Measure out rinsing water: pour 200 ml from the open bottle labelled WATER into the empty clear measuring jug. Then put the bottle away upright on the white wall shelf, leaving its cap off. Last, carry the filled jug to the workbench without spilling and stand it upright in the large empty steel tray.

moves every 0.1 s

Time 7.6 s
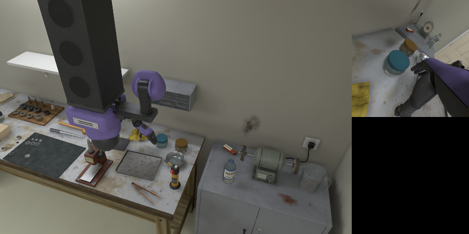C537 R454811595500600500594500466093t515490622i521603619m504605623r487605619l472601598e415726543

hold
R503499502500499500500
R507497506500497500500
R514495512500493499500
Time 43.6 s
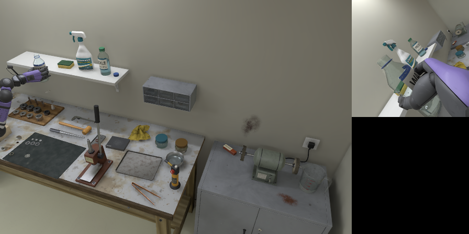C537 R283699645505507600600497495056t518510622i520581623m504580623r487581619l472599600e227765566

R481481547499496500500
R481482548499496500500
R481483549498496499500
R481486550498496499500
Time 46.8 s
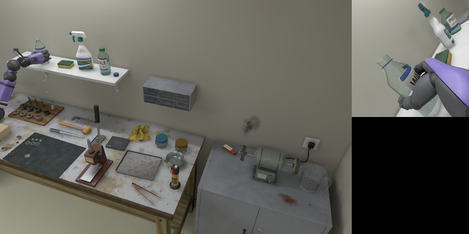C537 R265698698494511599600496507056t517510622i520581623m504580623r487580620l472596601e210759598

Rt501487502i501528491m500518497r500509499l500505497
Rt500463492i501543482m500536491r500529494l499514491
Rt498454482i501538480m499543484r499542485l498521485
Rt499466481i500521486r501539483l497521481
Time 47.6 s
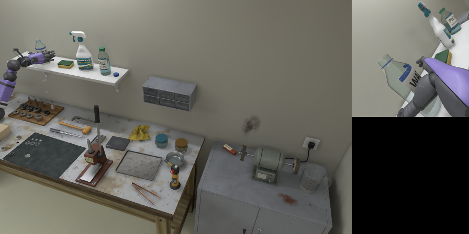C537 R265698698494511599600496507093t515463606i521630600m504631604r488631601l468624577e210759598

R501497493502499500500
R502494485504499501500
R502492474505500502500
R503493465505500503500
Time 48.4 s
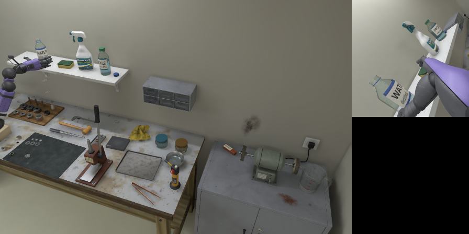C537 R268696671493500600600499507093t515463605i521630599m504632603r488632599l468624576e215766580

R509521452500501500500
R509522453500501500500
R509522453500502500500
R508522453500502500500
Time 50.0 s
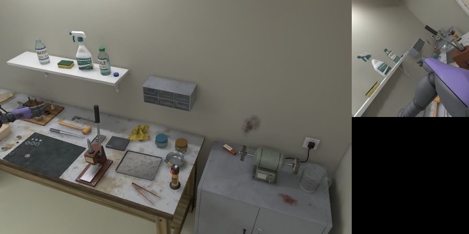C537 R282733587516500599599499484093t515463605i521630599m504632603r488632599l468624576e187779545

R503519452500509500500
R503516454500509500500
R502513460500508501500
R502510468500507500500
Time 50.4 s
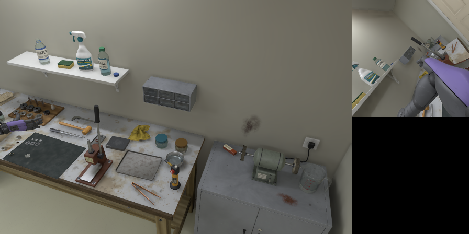C537 R284740568529500596596500471093t515463605i521630599m504632603r488632599l468624576e183779546

R501507478500505500500
R500504488500503500500
hold
hold
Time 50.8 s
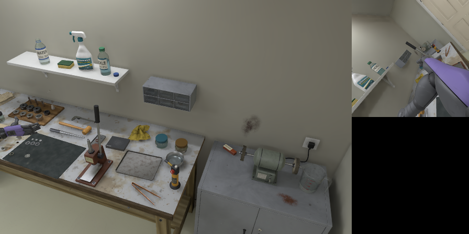C537 R284742561534500594594499466093t515463605i521630599m504632603r488632599l468624576e182779547

hold
B501500500
B505500500
B510500500
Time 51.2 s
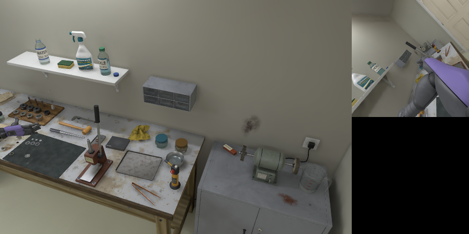C537 R285742561534500594594500466093t515463605i521630599m504632603r488632599l468624576e183779546

B516500500
B522500500
B528500500
B533500501
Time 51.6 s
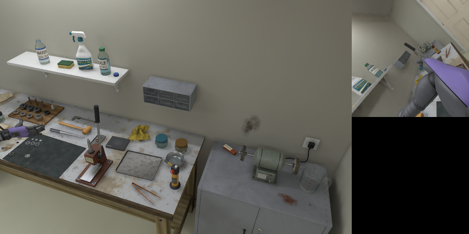C537 R293742558534500594594500466093t515463605i521630599m504632603r488632599l468624576e191779543

B538500501
B543500501
B547499500
B552499500
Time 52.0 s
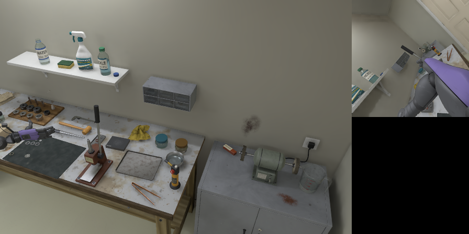C537 R311742552534500594594500466093t515463605i521630599m504632603r488632599l468624576e209779537

B556500500
B559500501
B562500501
B566500501
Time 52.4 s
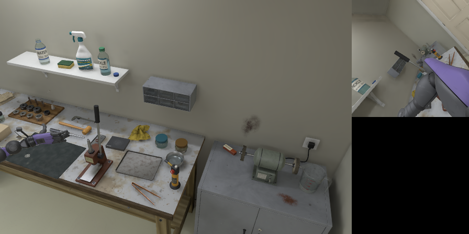C537 R335742544534500594594500466093t515463605i521630599m504632603r488632599l468624576e233779529

B568499501
B570499501
B572499501
B573499501
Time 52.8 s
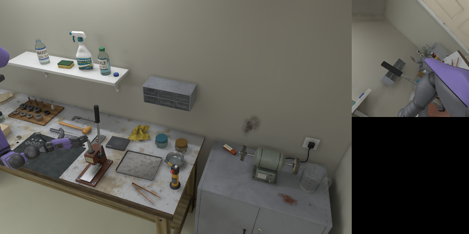C537 R364742534533500594594500467093t515463605i521630599m504632603r488632599l468624576e262779518

B573500500
B574499500
B574499501
B573499501
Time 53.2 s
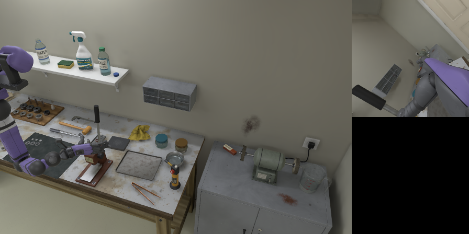C537 R394742523533500594594499467093t515463605i521630599m504632603r488632599l468624576e292779508

B571499501
B570499501
B569499501
B566499501
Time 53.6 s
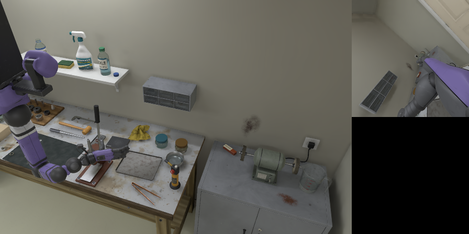C537 R420742514533500594594500467093t515463605i521630599m504632603r488632599l468624576e321779497

B563499500
B560499500
B556499501
B552499501
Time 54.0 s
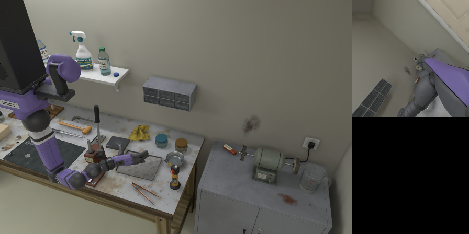C537 R448742505533500594594499467093t515463605i521630599m504632603r488632599l468624576e346779489

B548499500
B544500500
B539500501
B533499501
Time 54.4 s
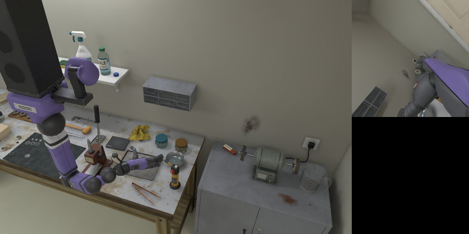C537 R467742499533500595595499467093t515463605i521630599m504632603r488632599l468624576e365779482

B528499500
B523500500
B517500500
B511499500
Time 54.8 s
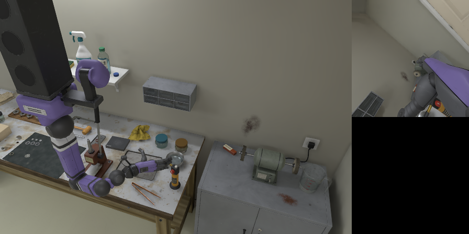C537 R476742495532500595595499468093t515463605i521630599m504632603r488632599l468624576e374779479

B506500500
B503500500
B505500500
B511500500
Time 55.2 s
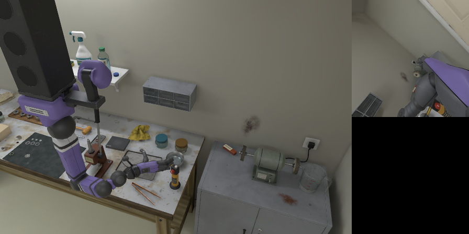C537 R478742494533500595595500467093t515463605i521630599m504632603r488632599l468624576e376779478

B518499500
B523499500
B528500501
B534500501
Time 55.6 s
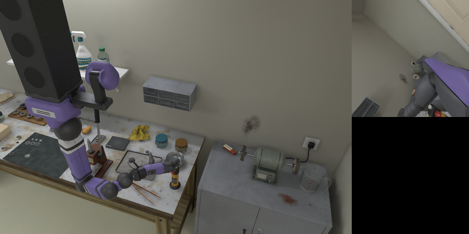C537 R487742491532500595595500468093t515463605i521630599m504632603r488632599l468624576e385779475

B539499500
B543499500
B547499500
B552499500
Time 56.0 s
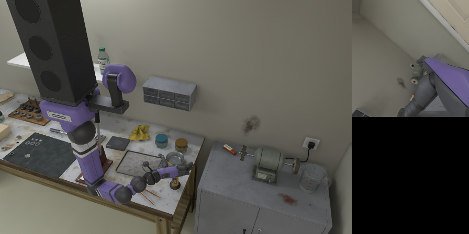C537 R504742485532500595595500468093t515463605i521630599m504632603r488632599l468624576e403779469

B556499500
B559499501
B562499501
B565498500
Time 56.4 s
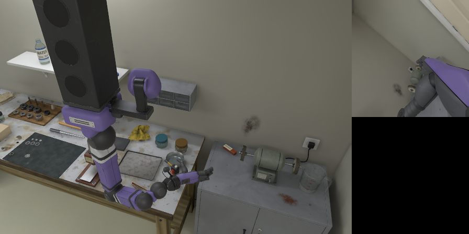C537 R529742477532500595595500468093t515463605i521630599m504632603r488632599l468624576e427779460

B568498500
B570499501
B571499501
B573498500
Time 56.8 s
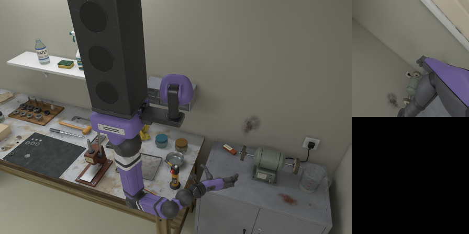C537 R557742467532500595595500468093t515463605i521630599m504632603r488632599l468624576e455779450

B574498500
B574498501
B573498501
B573498500
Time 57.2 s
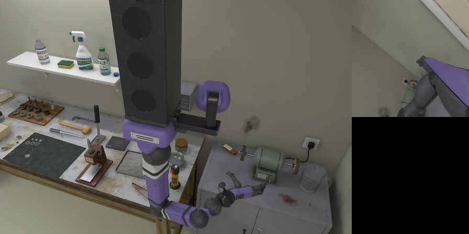C537 R584742457532500595595500468093t515463605i521630599m504632603r488632599l468624576e486779439

B573498500
B571498501
B569499501
B567499500
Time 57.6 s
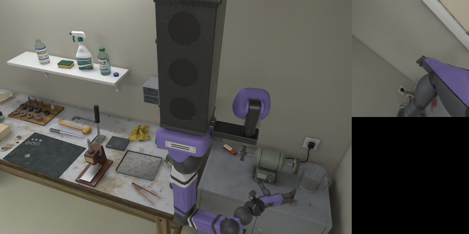C537 R617742446532500595595500468093t515463605i521630599m504632603r488632599l468624576e515779429

B564498500
B561498500
B558498501
B555498501
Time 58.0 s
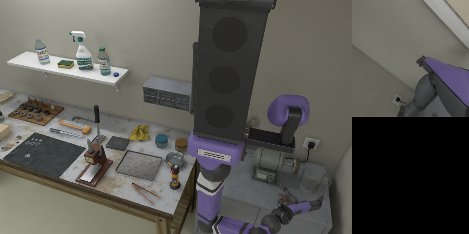C537 R643742437532500595595499468093t515463605i521630599m504632603r488632599l468624576e541779420

B550499500
B546499500
B541499500
B537499500
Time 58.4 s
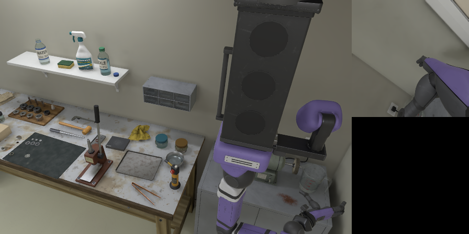C537 R662742430532500595595499468093t515463605i521630599m504632603r488632599l468624576e560779413

B531499500
B526499500
B521499501
B515500501
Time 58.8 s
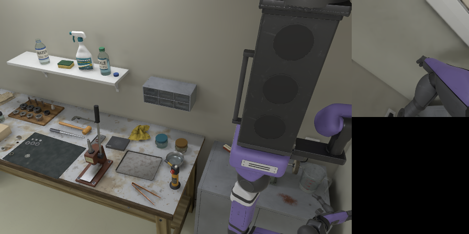C537 R673742426532500595595499468093t515463605i521630599m504632603r488632599l468624576e571779409

B509500500
B504500499
hold
hold
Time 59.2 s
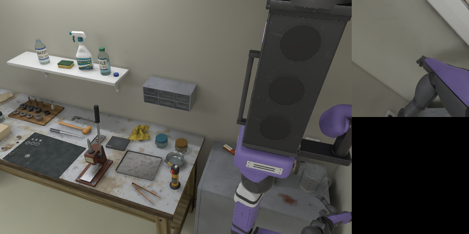C537 R676742425532500595595500468093t515463605i521630599m504632603r488632599l468624576e574779408

hold
hold
R501504503t500508505i500493507m500494505r500493507l502494508
R501509507t500509509i500489510r500489510l503492510
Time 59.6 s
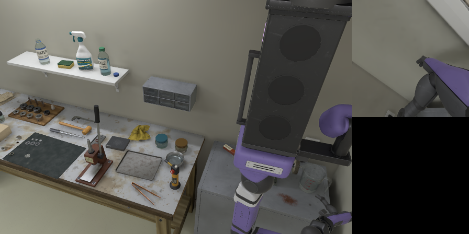C537 R676743426532500595595499468093t515465606i521629600m504631604r488631601l468623578e573779409

R502516514t500506505i500495505m500494505r500495505l502496505
R504523520t500503504i500495504m500494505r500495504l501497503
R505531526t500502502i500499501m500497503l501499502
R506536529500500501500t500505503i500497502m500500499
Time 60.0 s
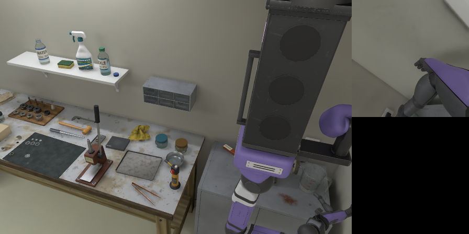C537 R677752434531500595595499469093t515472613i521621608m504623611r488623608l470617585e566779412

R506538531t500501501i500499501m500498502
R507538532t500503500i500498501m500498501
R506539532t500505502i500496502m500496502
R506538531t500499500i501500500m500499501
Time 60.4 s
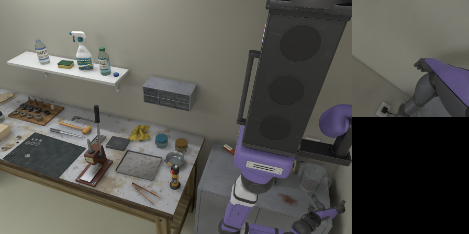C537 R680769448531500595595500469093t515476615i521619609m504622612r488622609l471616586e560778412

R506538531t500497499i500501499
R507538531i500502499
R507538532
R507538532
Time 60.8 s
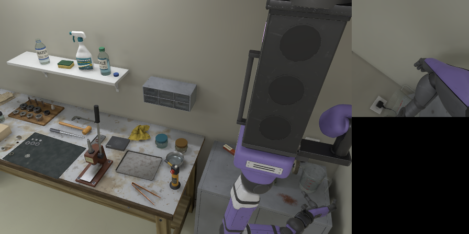C537 R683786462531500595595500469093t514474614i521620608m504621613r488622609l471616586e561778408

R507538531
R506537530
R505533527
R505527522
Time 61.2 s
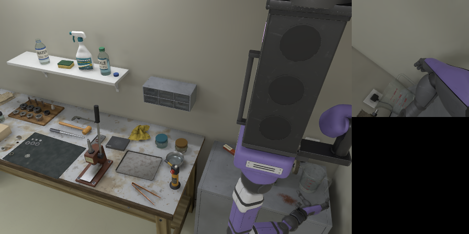C537 R686802475532499595595500468093t514473614i521620609m504621613r488622609l471616586e570779407

R504518515
R502511510
R500506505
hold
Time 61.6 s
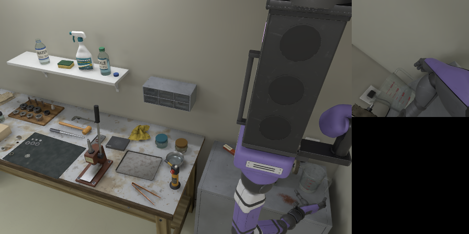C537 R687807480532500595595500468093t514473614i521620609m504621613r488622609l471616586e575779409

hold
hold
R502501505t501504502i500496503m500496503r500496503l501497503
R504503513t501506503i500497501m500498501
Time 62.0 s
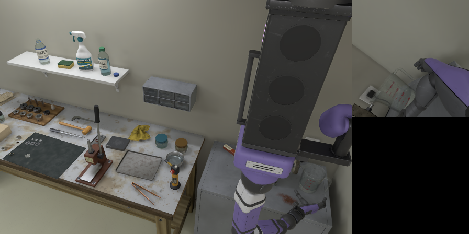C537 R687808480532500595595500468093t514474614i521619609m504621613r488621610l471616587e575779409

R507505524t501503501i500497502m500497502
R510507532t501505502i500498501l500499501
R511506536t501511504i500495502m500496501
R511505535499500500500t501518506i500492503m500495501
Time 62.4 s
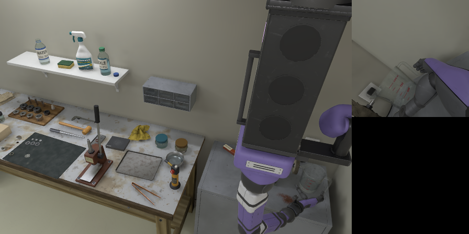C537 R691810493532499595595500468093t515482618i521615611m504617615r488618612l472613590e584778415

R512504529t500495498i500502499m499500500
R514501524t500497499i500501500m500499501
R514501519t500488495i500505499m500503500
R514500516
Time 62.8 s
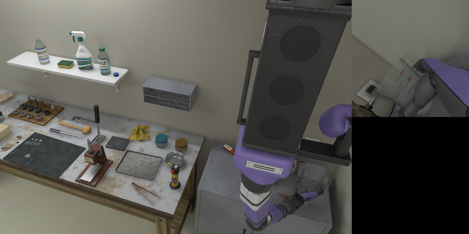C537 R696811503532500595595500468093t515483619i521614612m504616616r488618612l471613590e594776423

R510500511
R506500508
hold
R501500501
